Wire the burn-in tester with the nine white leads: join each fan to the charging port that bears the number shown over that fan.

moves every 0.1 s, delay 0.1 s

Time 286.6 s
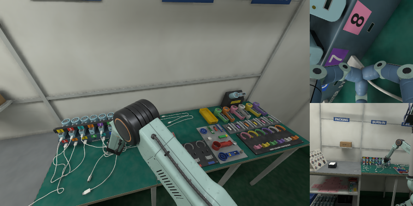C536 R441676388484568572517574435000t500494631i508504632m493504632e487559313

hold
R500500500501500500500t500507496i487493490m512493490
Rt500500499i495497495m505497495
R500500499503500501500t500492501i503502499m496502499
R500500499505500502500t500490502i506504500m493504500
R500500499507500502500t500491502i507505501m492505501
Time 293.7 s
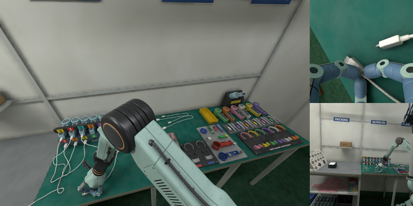C536 R417681310455585473573552544009t500489633i511506633m488506633e484553304

Rt500502498i495498496m505498496
Ri494498495m506498495
Rt500503499
R499500500t500502499m505499498
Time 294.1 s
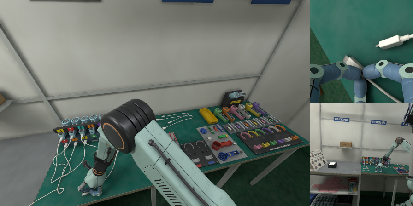C536 R417681310455585473573553544006t500490631i510505632m489505632e484553304

Ri496498498m504498498
R500499501t500502499m505498497
R503497502t500502499i495497496m506497496
R506493504t500502499i494498496
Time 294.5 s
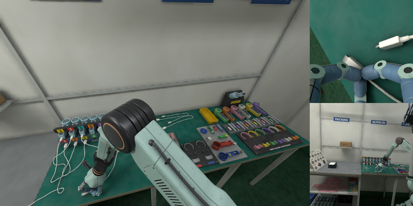C536 R417681310455585473573553544003t500492630i509504632m490504631e484553304

R508488505t500503499i493497496m506497497
R509484506t500504498i493497495m507497496
R508484504i492496495m508497495
R505487503t500504498
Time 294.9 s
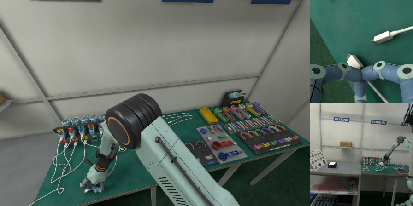C536 R420676312455585473573553543000t500493630i508504631m492504631e488549304

R503493501
Rt500504498
R500500500m508496495
hold
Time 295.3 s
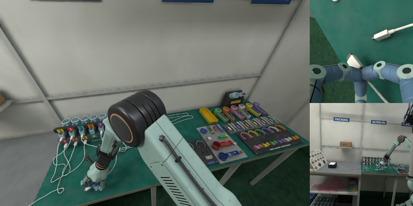C536 R422673313455585473573553544000t500493630i508504632m492504631e490546303

hold
R499493500
R498484501500501500500
R496476504502504500500
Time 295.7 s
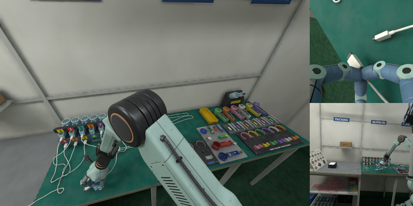C536 R421671313455585473573553543000t500493631i508504632m492504632e490546303

R494472508504507500500
R491475513506512500500
R488481518508518501500
R486489524510523502500
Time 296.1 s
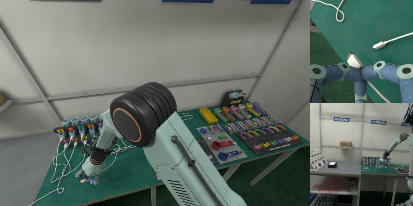C536 R418660318452587485579550536000t500493631i508504632m492504632e494539298

R486494527510526502500
R488497529508528503500
R489498529505529504500
R490499529503530505500
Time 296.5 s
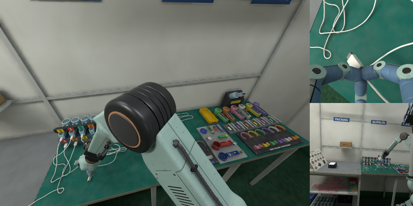C536 R412658330449585516586550510000t500493631i508504632m492504632e494537294

R490500528501531506500
R489501528499531507500
R488503529498531508500
R487505529499531509500
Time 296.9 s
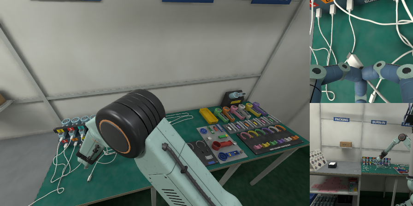C536 R408658344455581538577557471000t500493631i508504632m492504632e489541294

R486506529501531509500
R486508529503530508500
R487511529505530508500
R489516529506528507500
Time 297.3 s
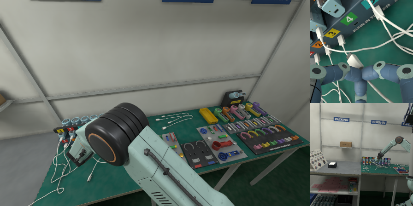C536 R403661357468575558549566443000t500493631i508504632m492504632e481550295

R491521528507524506500
R493525526506517504500
R495527523504510503500
R497522518503505501500
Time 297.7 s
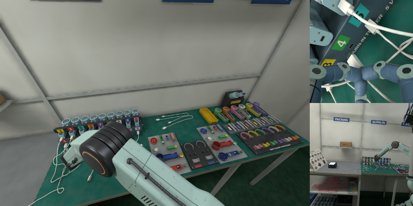C536 R400670369483568572525573437000t500493631i508504632m492504632e471567297

R498515512
R499508506
R500503502500500501500
hold
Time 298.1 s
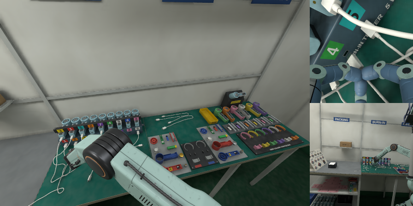C536 R399676374485566573522575437000t500493631i508504632m492504632e468576300

hold
hold
R498499502501499501500
R497499504
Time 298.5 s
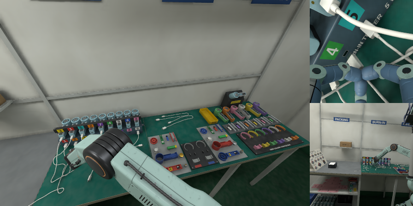C536 R399676374484566573522575437000t500493631i508504632m492504632e468576300

R498500503501499501500
hold
hold
hold
